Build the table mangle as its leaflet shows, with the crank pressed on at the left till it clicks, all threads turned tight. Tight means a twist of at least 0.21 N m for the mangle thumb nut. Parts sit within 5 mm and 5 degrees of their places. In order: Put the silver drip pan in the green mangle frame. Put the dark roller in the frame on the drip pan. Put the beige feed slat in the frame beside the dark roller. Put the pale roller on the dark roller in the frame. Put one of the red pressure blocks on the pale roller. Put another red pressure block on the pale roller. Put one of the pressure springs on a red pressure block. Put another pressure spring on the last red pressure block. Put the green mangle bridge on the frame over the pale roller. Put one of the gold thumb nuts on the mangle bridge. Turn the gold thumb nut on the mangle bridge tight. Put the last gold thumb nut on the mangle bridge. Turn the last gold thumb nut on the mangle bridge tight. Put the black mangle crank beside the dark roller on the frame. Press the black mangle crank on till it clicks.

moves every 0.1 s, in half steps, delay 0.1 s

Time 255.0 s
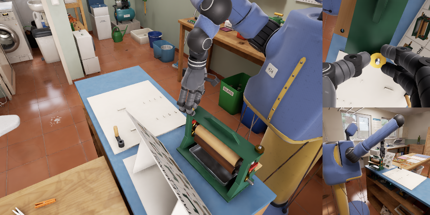C538 R529620403500600500436500423015t500480676i515516678m485519678e515502507

R501496498500502500500
hold
hold
Rt500510496i500493497m500492497
R501494498t500501500i500499500m500499500
R501494498500498502500t500499500i500501500m500501500
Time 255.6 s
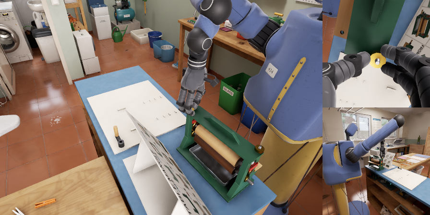C538 R529620403500600500434501425015t500479676i515516678m485519678e515502507

R504496499500490502500t500498500i500503500m500503500
R504496499500468500500t500497500i500504500m500504500
R502496500500444498500t500495500i500508500m500506500e505496505
R500498500500422500500i500507500m500505500
R502498500500406500500m500503500e511486502
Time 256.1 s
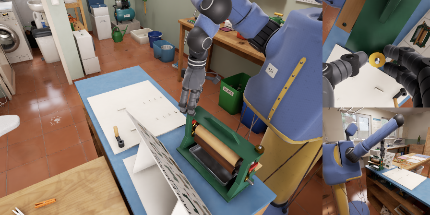C538 R529619403500600500458500409027t500474677i515522678m485524678e515501507

R502498500502400500500
R502498500502400500500e510486500
R501498498500400500500
R501498498500400498500e513486501
R500498500501400498500
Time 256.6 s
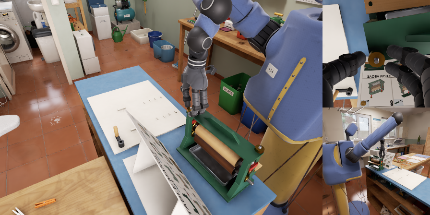C538 R529619403500600500546500411031t500472677i515526678m485526678e518497507

R501498498502400500500e512484499
R501498498500400500500
R501498498500400500500e514484499
R501496498500400500500
R503496497500400500500e516482496
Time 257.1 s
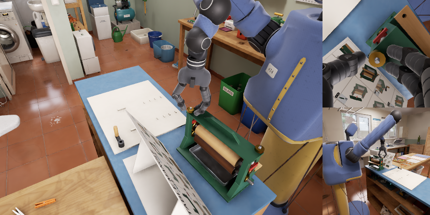C538 R528619403500600500598500482031t500472677i515526678m485526678e522493506

R503498497502400500500
R503498497502400500500e515484494
R503498495500400498500
R501496498500400498500e516484498
R501498498500400500500
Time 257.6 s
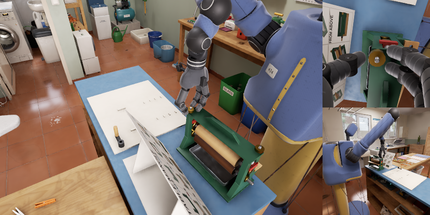C538 R528619403500600500574500567031t500472677i515526678m485526678e527488504

R503498497500400500500e517480492
R505498497500400500500
R506498499500400500500e517484494
R506498499501400498500
R504496499502426500500
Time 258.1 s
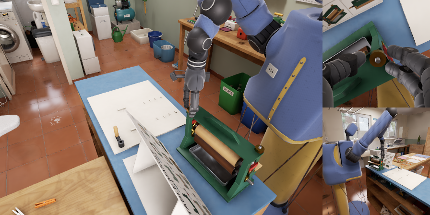C538 R529619402500600500492500600031t500472677i515526678m485526678e532483502

R502498500500464500500
hold
hold
Rt500502500i500499500m500499500
Rt500506500i500495500m500495500
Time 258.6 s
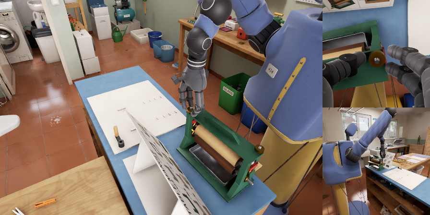C538 R529619403500600500467500594031t500472677i515526678m485526678e533481502

R503498497500502500500
Rt500506500i500495500m500495500
R504498499500502500500t500506500i500495500m500495500
R504498499500506500500t500501500i500495500m500495500
R502498500500514500500i500499500m500498500e500502500
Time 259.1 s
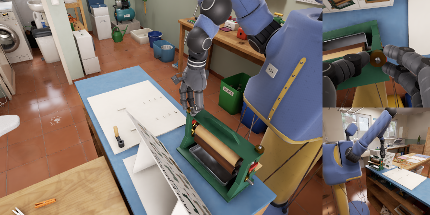C538 R529619402500600500469500595019t500479678i515520678m485520678e533481502

R502500500500538502500t500509496i500495498m500495498
R501500498500562502500t500517493i500490496m500490496
R501498498500584500500t500523490i500486494m500486494e479520507
R502498500500596500500t500521491
R502498501500600502500e480520509
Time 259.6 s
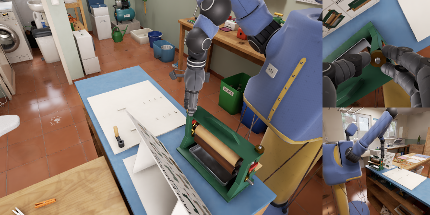C538 R528619402500600500519500598015t500480676i515518678m485519678e531484502

R502496501499600502500m500486495
R502496501500600502500e481520509
R504496501500600502500
R504496501500600502500e482518504
R504496501500600502500
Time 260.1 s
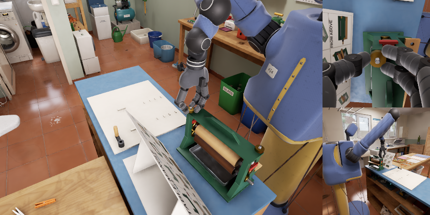C538 R528620403500600500589500545015t500480677i515518677m485518678e526489504

R504496501500602502500e483520506
R504498501498600500500
R506496501498600500500e485518508
R506496499500600500500
R506496499500600502500
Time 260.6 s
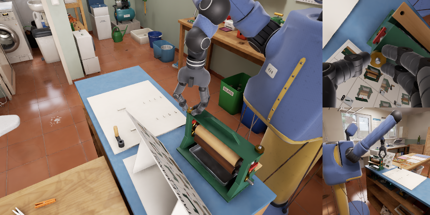C538 R528620404500600500590500456015t500480676i515518677m485518678e522493507

R506496499500600502500e484520504
R506496499500600502500
R505496497500600500500e486518501
R505496497500600500500
R505496497500600502500e486518503
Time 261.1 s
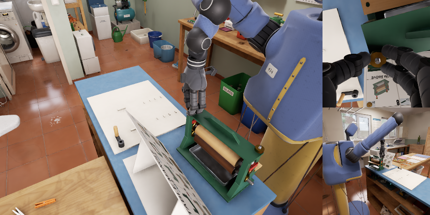C538 R529620404500600500520500402015t500480676i515518677m485518678e518498507

R505496495500600502500
R505496495499590502500e488516503
R505496495498576500500
R505496495500546500500
R503496495500520500500
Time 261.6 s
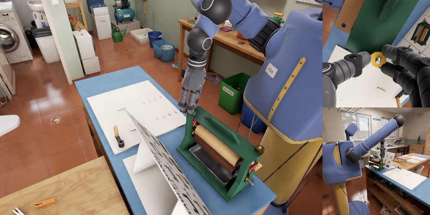C538 R529620404500600500445500417015t500480676i515517677m485518678e515502507

hold
hold
R502498500t500520492i500489496m500485494
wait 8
R501496498500500500500t500511496i500494498m500491497
R501496496t500501500i500499500m500499500
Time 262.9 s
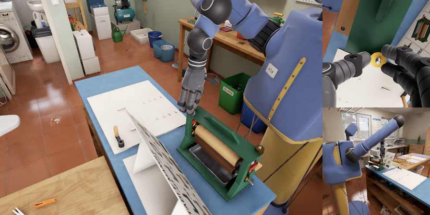C538 R529620404500600500442500419015t500480676i515517677m485519678e515503507

R501496496500498500500t500499500i500501500m500501500
R503496497500492500500t500498500i500503500m500503500
R503496497500470500500t500498499i500504500m500504500
R501498498500444500500t500495499i500506500m500506500e506492501
R502498500502422500500t500495499i500506500m500505500
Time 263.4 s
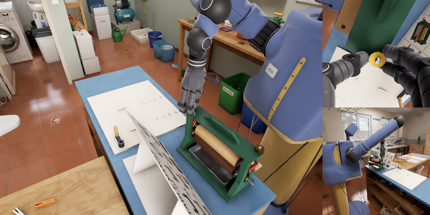C538 R529619403500600500450500413022t500476677i515520678m485522678e515502507

R502496500502406500500
R502498500500400500500t500499500m500501500e511486502
R502498500500400500500
R502498500500400500500e513486501
R501498498502400500500
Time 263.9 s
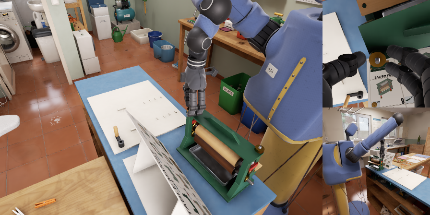C538 R529619404500600500521500402031t500472676i515526678m485526678e518498507

R500498498502400500500e512486499
R501498498500404498500
R501496498500410498500e511486502
R502498500499438494500
R501498498497472488500
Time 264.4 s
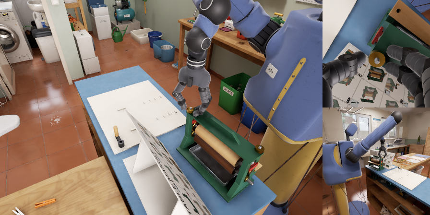C538 R528619403500600500593500462031t500472676i515526678m485526678e521494506

R500500498497494488500
hold
hold
hold
hold
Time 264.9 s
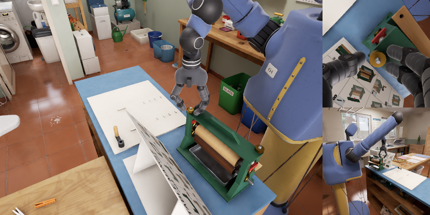C538 R528619403507600499596493474031t500472676i515526678m485526678e520496509

Rt500502500i500498500m500497499
R502500500t500504500i500496500m500494499
R502500500500502500500t500504500m500495500
Rt500504500i500496500m500496500
R504498499500506500500t500504500i500496500m500496500
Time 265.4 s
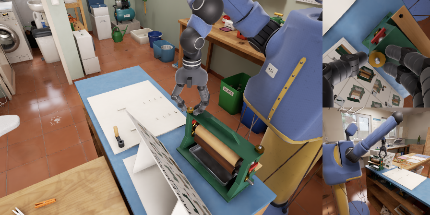C538 R528620403507600499596493474024t500475676i515523678m485522678e519496509

R504498499500510500500t500504500i500496500m500495500
R504498499500520500500t500499500i500496500
R504498499500530500500i500496500m500501500
R504498499500534500500t500505498i500498499m500497498e495510512
R502498500500536502500t500515495i500494497m500491496
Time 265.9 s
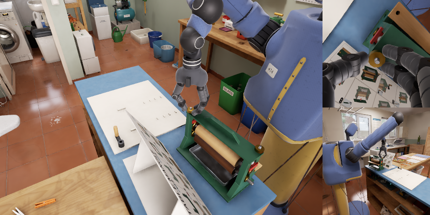C538 R528620403507600498591493460020t500476677i515518678m485519678e518498510

R502498500500536502500t500517494i500492497m500488496
R504498499500536500500i500492497m500488496
R504498499498536500500t500517494i500490497m500487496
R506498499498536500500t500518493i500489496m500485495e496506511
R505496497500536500500t500520491i500487495m500483494
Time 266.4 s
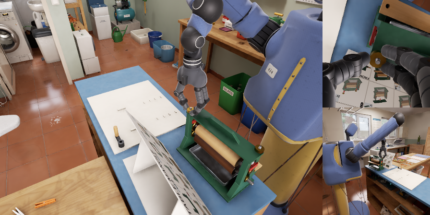C538 R528620404506600496576493435016t500479676i515517677m485519678e517500512

R505498497500536500500i500488495
R503498497500536500500
R503498497500536500500i500491496m500483493
R503498495500536500500
R501496496500534500500
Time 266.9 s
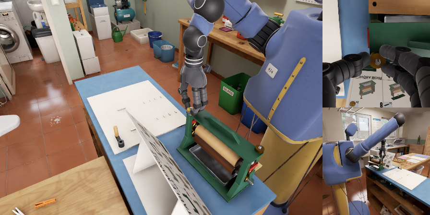C538 R529620404504600494549493413014t500480676i515514676m485519678e516501514

R501496496500526500500
R501498496500518500500
R501496496500514500500e501500504
R501496496500514500500
R503498497500498500500i500493498m500481493
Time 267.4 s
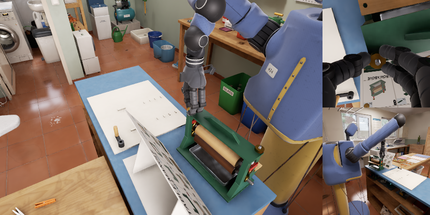C538 R529620404503600494530493405014t500480676i515514676m485519678e516502514

hold
R501498498
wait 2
Rt500515494i500494497m500485494
R501496498t500505498i500498499m500495498
Rt500499500i500501500m500501500
R501492498t500498500i500502500m500502500
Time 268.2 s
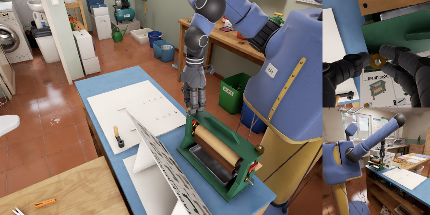C538 R529620404503600494531493405015t500479676i515514677m485520678e516502514

R501476498t500497500i500504500m500503500
R504462501500498500500t500497500i500505500m500504500
R523458517504490499500t500494500i500510501m500505500
R546466536505478497500t500496500
R564488553507472496500
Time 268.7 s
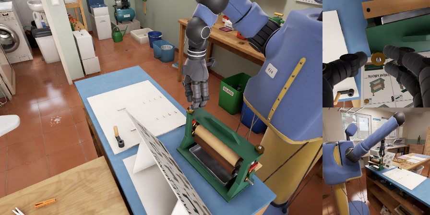C538 R532613406504600495535494407028t500473676i515522677m485525678e518499516

R573512565507470496500e510496533
R571530563509468494500e502502526
R567540556508466492500e495510514
R556556544508464490500e481522498
R543570535508464490500e472534484
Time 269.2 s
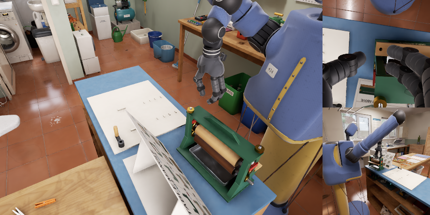C538 R549619422508600502560497420031t500472676i515526678m485527678e521498523

R526584523508468492500e460544469
R513590509504474493500e458552461
R504578501503484495500
R501558498
R501530498
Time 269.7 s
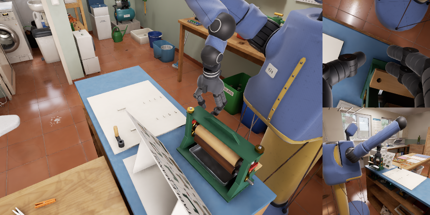C538 R553640426513599509576496436031t500472676i515526678m485527678e512508514

hold
hold
hold
hold
R497500497
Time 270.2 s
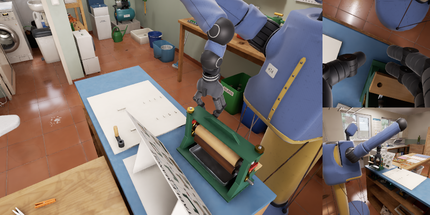C538 R553643426513599509576496436031t500472676i515526678m485527678e510511512

R493500496
R493498496
R494498493
R494498493
R494498491
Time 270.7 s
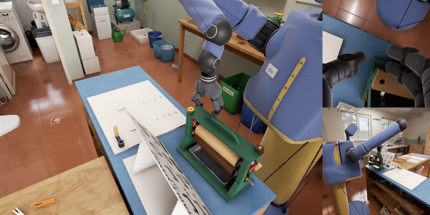C538 R551643425513599509576496435031t500472676i515526678m485527678e509511512

R494498491
R494498493
R497498495
hold
hold
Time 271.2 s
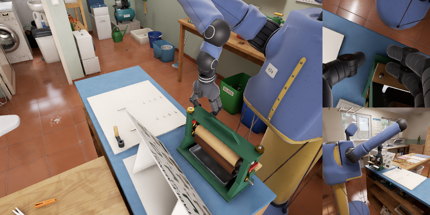C538 R549643424513599509576496435031t500472676i515526678m485527678e509512511

hold
R504478501
R506456501500498500500e520472522
R504426501498490500500e533456533
R498408500498480499500e541448542
R479408497496472499500e541452542
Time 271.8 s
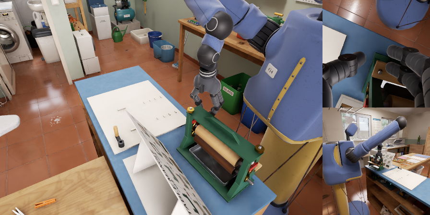C538 R549635424512599509578496438031t500472676i515526678m485527678e513506515

R457422492496464499500e534464531
R433440485495462497500e523476519
R418458483495462497500e514484507
R405474480496462499500e507490494
R400486477496462501500e500496484
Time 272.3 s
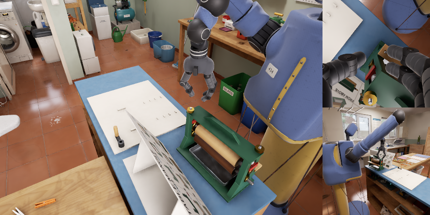C538 R536616422512599507593491465032t500472676i515526678m485527678e521496522

R400496477496462501500e497500478
R402504478496462501500e494502475
R403510480494460501500e491506471
R405514480495460503500e488508468
R405520480495462503500e485512464
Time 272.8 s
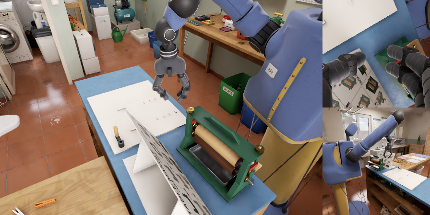C538 R509616417511599506599489500032t500472676i515526678m485527678e521496516

R404526478495462503500e482516461
R402532478494460501500e481520457
R400538479495460503500e478522452
R400544479495462503500e475528448
R400546479495464503500e465548455
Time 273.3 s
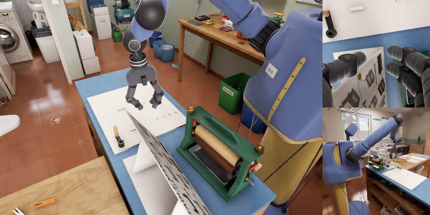C538 R485622412510599505594489532032t500472676i515526678m485527678e517500505

R402552478497466503500e455566459
R409560481497468503500e457568457
R422574482497466503500e453578466
R439584486495466503500e457578473
R465582492497474505500e467564483
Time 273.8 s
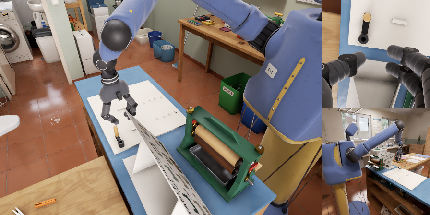C538 R457638407508600504577491563032t500472676i515526678m485527678e507514494

R490566494499486504500e474554494
R503538495499494502500e480540503
R504512499499498502500e488522503
hold
hold
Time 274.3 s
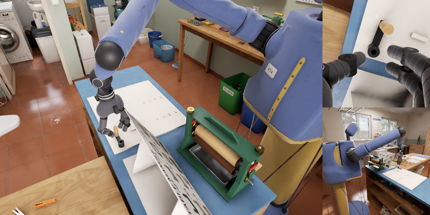C538 R452652406506600503568494573032t500472676i515526678m485527678e501525492

R505518495t500496501i500505501m500504500
R504536493500498500500
R504548493i500504500
R503548495
R503544497500500502500
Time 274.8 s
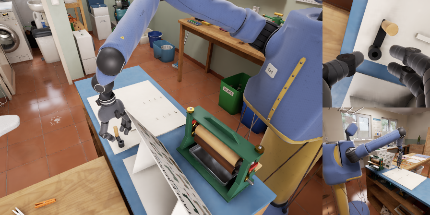C538 R453659405506600503568494573039t500469677i515530678m485530678e500529491

R504538499
R504526499
R504518499
hold
R502502500
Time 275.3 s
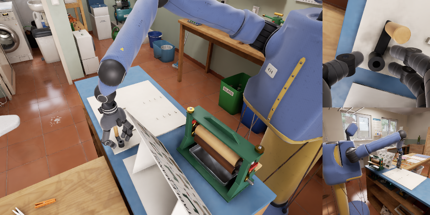C538 R453667405505600503568494573040t500468677i515531678m485531678e497535491

hold
hold
Rt500503501m500497500
Rm500498501
Rt500504501m500498501
Rt500505500m500498501
